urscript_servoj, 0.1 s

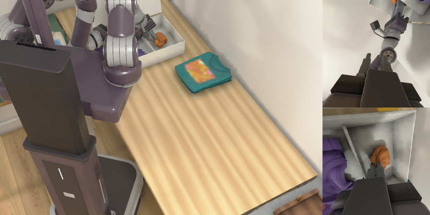R joints -14 54 38 59 -62 29 29, 561 -158 49, 31 -36 -88, 58 -66 47, 7. L joints -41 45 43 114 5 -112 -168, 396 -77 235, 80 -59 0, 58 79 -17, 32. Torso joints 776. Base. Camera -839 -555 1313, 61 16 -78, 25 -97 0
servoj([-0.2514, 0.9497, 0.6705, 1.0303, -1.0754, 0.5026, 0.4988]) # right
rq_move(236) # right
servoj([-0.7101, 0.7907, 0.7514, 1.9809, 0.0801, -1.9493, -2.9380]) # left
rq_move(167) # left
set_torso([0.776])
set_base([0.000, 0.000, 0.0000])

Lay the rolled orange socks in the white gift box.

servoj([-0.2342, 0.9832, 0.6061, 1.0554, -0.9715, 0.4797, 0.3874]) # right
rq_move(243) # right
set_base([0.000, 0.000, 0.0003])
